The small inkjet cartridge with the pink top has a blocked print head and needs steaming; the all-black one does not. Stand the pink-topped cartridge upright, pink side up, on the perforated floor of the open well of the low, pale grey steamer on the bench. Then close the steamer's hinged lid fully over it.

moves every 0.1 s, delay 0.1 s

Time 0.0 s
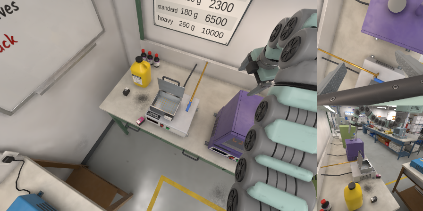C563 R592614333518596522512520403110e561561269

hold
R496498506501499499500
R489497514501498499500
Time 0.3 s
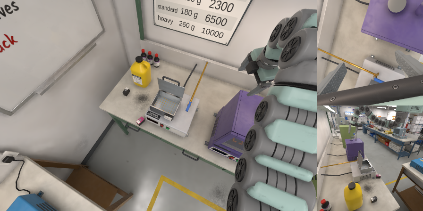C563 R592613333518596522512520403110e561561269

R481496523502496499500
R476495528502495498500
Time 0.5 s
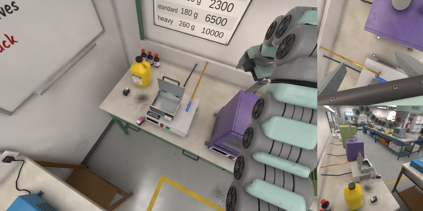C563 R589613337519595524514521403110e560561270

R470495532503494497500
R465494536504494497500
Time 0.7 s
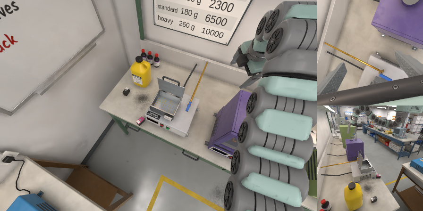C563 R584611344519595526519522404110e557559274

R461494537504493498500
R459493537504493498460
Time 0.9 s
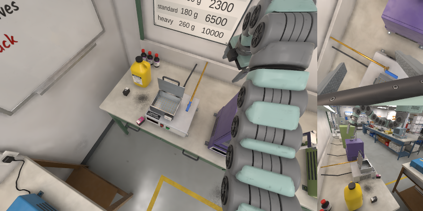C563 R576610352520593529523525406110e552558278

R458493535504493498460
R457493534505493498460
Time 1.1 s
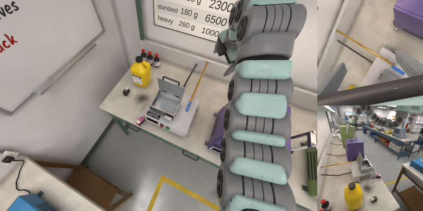C563 R567609359519593533528526408110e547557282

R456493533505493498500
R454494531505494498461
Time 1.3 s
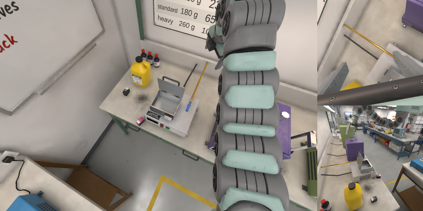C563 R558607367519591537534529410097e542556286

R453495529505494499500
R452496527505494499500
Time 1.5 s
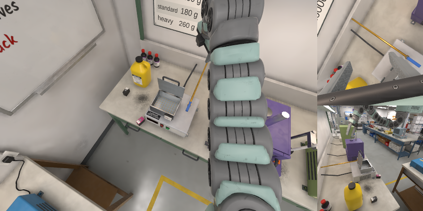C563 R548606373519590540538531413079e536555290

R452496526505494499500
R451497524504494499500
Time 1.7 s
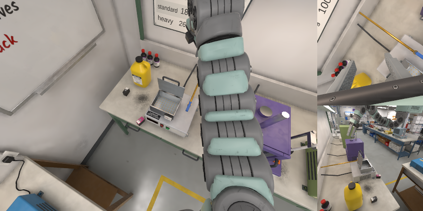C563 R538605379517588544542534416062e530555293

R450497522504494500500
R449496521505494500500
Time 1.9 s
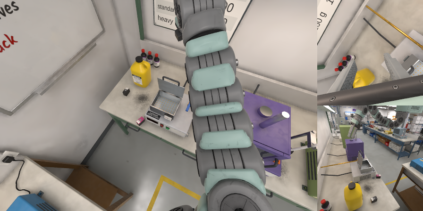C563 R528605384516587547546536418062e524554296

R449498519505494500500
R448500517504495500500
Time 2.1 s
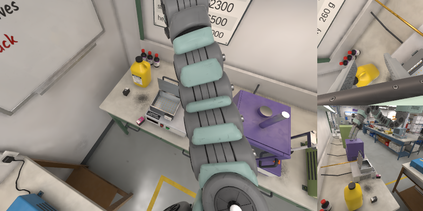C563 R517604389514585551549538422062e518554298

R447501515504495500500
R446501513504495500500
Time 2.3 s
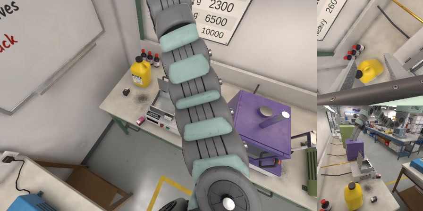C563 R505604392512584553552540425062e512553300

R446503510504495500500
R445505508504495501500
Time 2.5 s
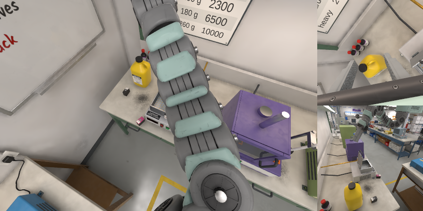C563 R494605395510582556555542428062e505554302

R445506506504495501500
R445507505504495501500
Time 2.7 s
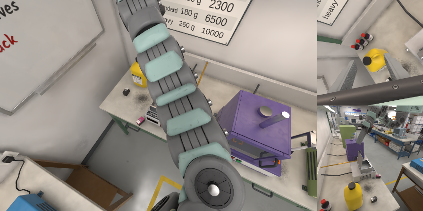C563 R483606396507581558557544431062e499555303

R446509503503496501500
R447512500502496501500
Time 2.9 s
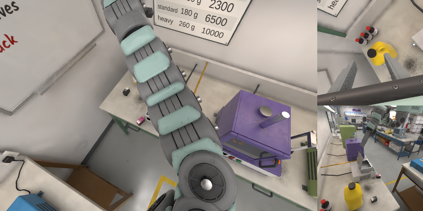C563 R471608398505580560559546434062e492556303

R447515497502496501500
R449517494502497500500
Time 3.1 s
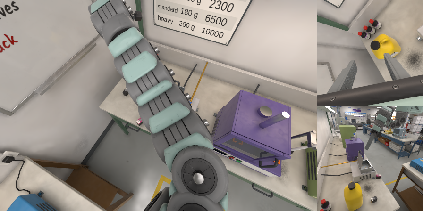C563 R459610397502579561561548436062e485557304

R450520491502497500500
R452524489
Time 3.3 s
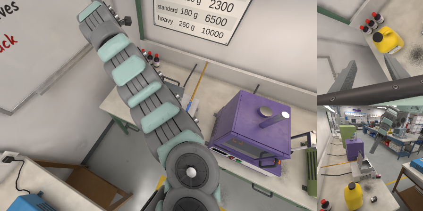C563 R449614396501578562562548438062e478560303

R453531487501499500500e408601486
R452537483500499499500e404592480
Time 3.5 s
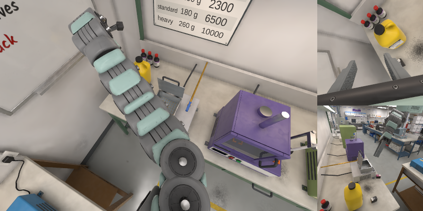C563 R440617394499578563563549440062e472570303

R462556475498501497500e412585472
R466577464496503494500e420579463
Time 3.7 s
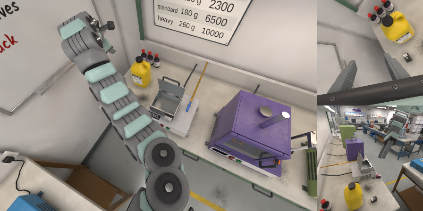C563 R431616395496576565564552444062e460580302

R469577461497503493500e435566459
R475562465498502493500e456546463
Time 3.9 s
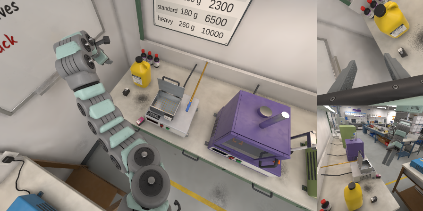C563 R423633387499578563565548441062e445595297

R485545474499502493500e471532470
R489544474499502494500
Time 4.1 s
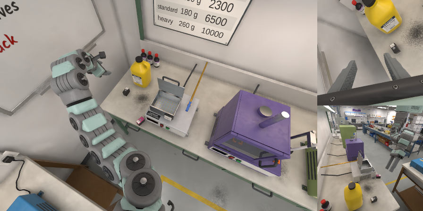C563 R419644381503579562566545440062e436605289

R495546472499502494500
R501547470498502493500
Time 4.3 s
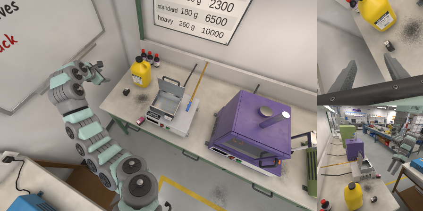C563 R417653375507579561567541438062e431611283

R506545470498502492500
R510543471499502491500
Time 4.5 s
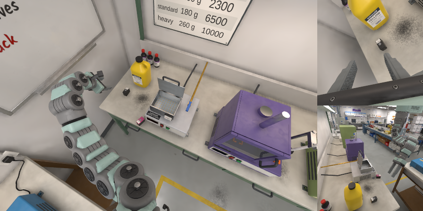C563 R417663368512579560568537437062e427618276

R515543470499502491500
R519542470498502491500
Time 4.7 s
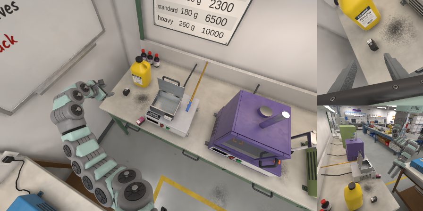C563 R420673362518579559570532436062e424625269

R523541469498503491500
R526537470499503490500
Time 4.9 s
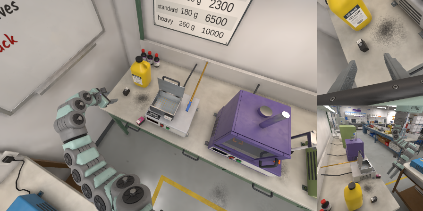C563 R424682356524578557571527434062e423631263

R529536469499502490500
R531533470499502490500
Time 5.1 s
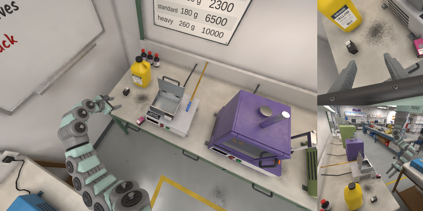C563 R430689349530577556571521433062e423638257

R533532469498502489500
R534528470498502489500
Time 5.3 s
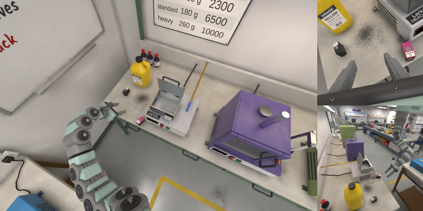C563 R437697343536575555572515432062e424644250

R535526471499502489500
R533521473499502490500
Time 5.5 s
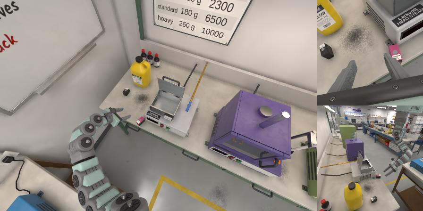C563 R444702336543573554572509431062e426649244

R527517477499502492500
R521512484499501494500
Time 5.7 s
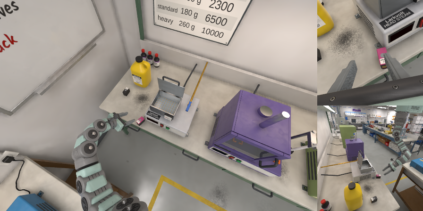C563 R451707331548570553571504430062e428654239

R512506491
R505502496500501498500
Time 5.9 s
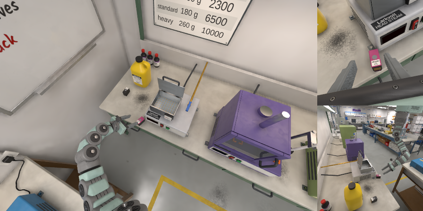C563 R455709328551569552571501430062e430657236

hold
R500500500
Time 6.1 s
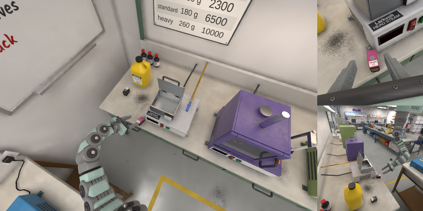C563 R455709327552568552571500429062e430658235

hold
R502504502
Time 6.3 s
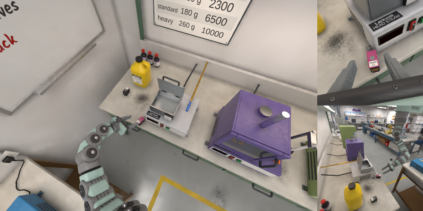C563 R455709327552568552571500429062e430658235

R505510504
R508515507
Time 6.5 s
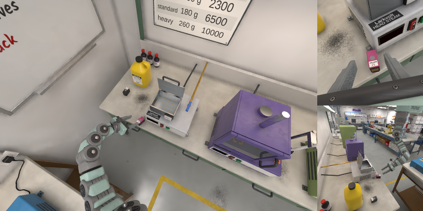C563 R456710328552568552571500429062e431658235

R509518508499499500500
R509520509
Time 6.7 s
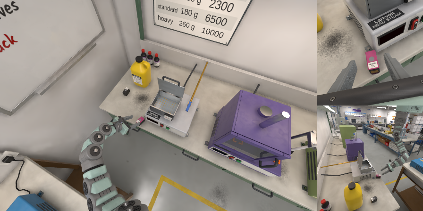C563 R458714329552568552571500429062e432660237

R509520509
R509519509
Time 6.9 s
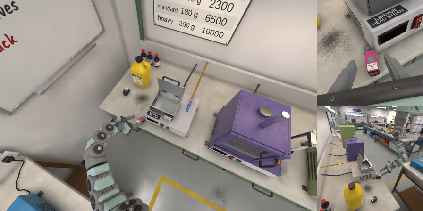C563 R460718331552568551571499430062e434662239

R509519508
R508520508
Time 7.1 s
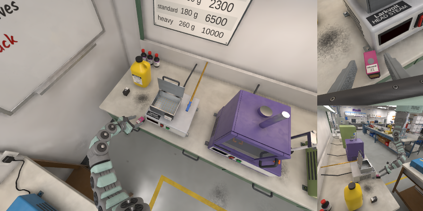C563 R462722333552568552571499430062e436664241

R507518508500500501460
R507516507500500501460
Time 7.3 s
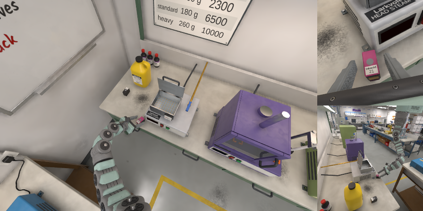C563 R464727335552568552571499430062e439665243

R505513505500499501460
R502508503
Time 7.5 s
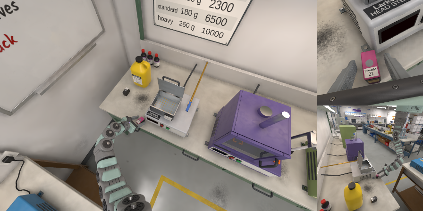C563 R465730336552568551571499429062e440667246

hold
R500501500500500500460
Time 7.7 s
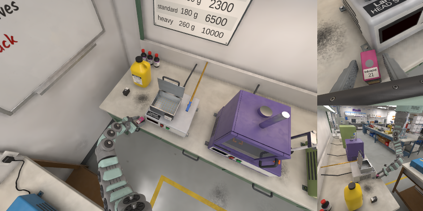C563 R465731337551568552571500430053e441667246

R500500500500500500460
R500500500500500500461
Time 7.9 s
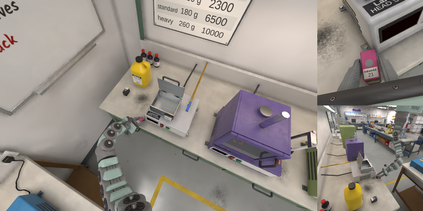C563 R465731337551568552571500430035e442667246

hold
hold
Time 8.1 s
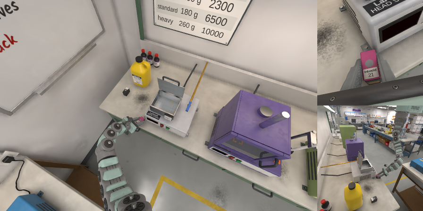C563 R465731337551568552571500430032e442667246

hold
R500493500
R501484500
R501473501
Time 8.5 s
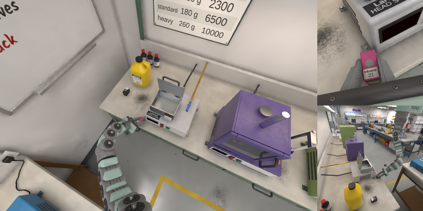C563 R465730337551568552571500430032e441667246

R501465500
R503457500e488481495
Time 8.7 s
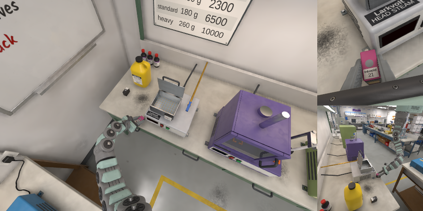C563 R466725336551569552572500430032e440665245

R504453500
R507451499
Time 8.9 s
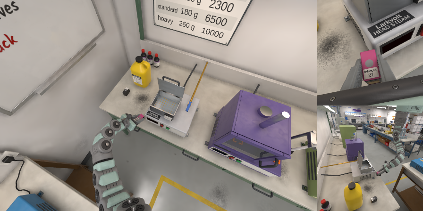C563 R466716336550569552572500430032e438661243

R508451498
R511451498
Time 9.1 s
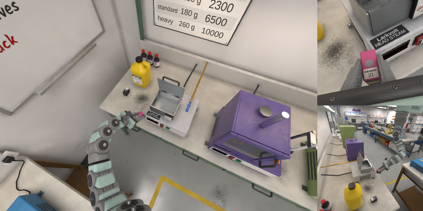C563 R467706336550569552572501430032e435657242

R512452499
R513458498
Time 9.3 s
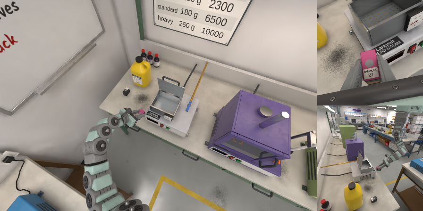C563 R470696336550569552572501430032e434653242

R513463498
R510471499e495486504
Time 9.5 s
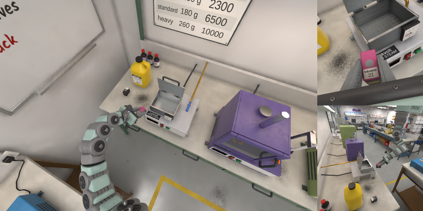C563 R472687335550569552572500430032e433649243

R508480499e496489504
R504491500
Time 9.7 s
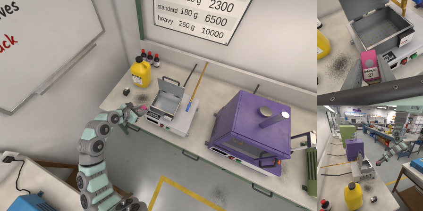C563 R475680335551569552572500430032e432645244

R501497500
hold
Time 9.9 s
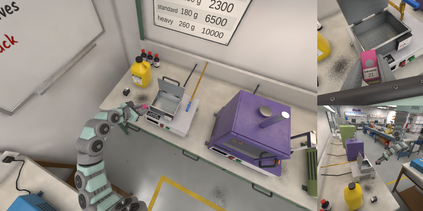C563 R476678334551569552571500430032e431644244

hold
R508495501500498500500
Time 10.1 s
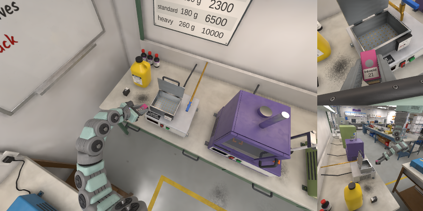C563 R476678335551568552571500430032e431644244

R516490503500494500500
R527487508500490500500
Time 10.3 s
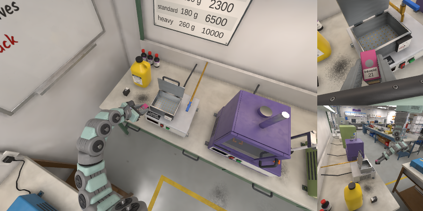C563 R478676335550569553573500432032e432644244

R532487511500487500500
R527491510500489500500
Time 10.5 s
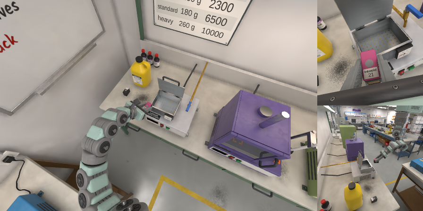C563 R484674337545569557579500438032e434642245

R519497507501493499500
R514501507501495499500e524520507
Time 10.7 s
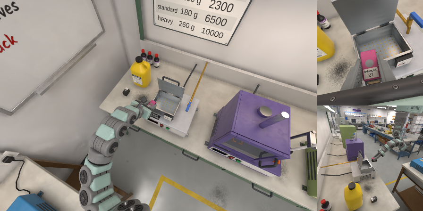C563 R489672339540569560583500444032e437640247

R513501506500495500500e536531509
R512499506500495500500e536525510
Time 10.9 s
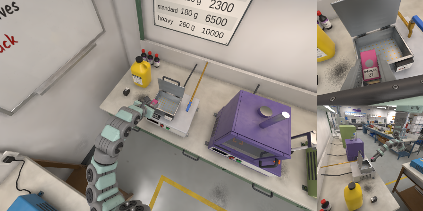C563 R492673340539568562585500447032e441643248

R510500507500495500500e532516509
R511501508500495500500e531512508
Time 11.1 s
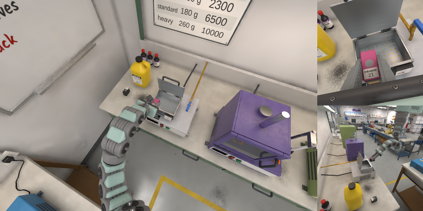C563 R494672341536568564587500450032e449649250

R520505514499496500500e535510513
R532511524500497500500e541510521
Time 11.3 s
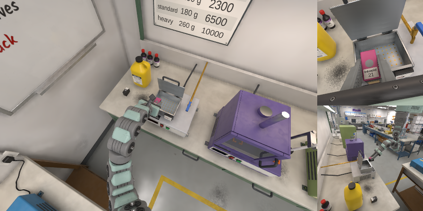C563 R497673343534568564588500453032e456652251

R535519531e545513521
R530529530e546516516
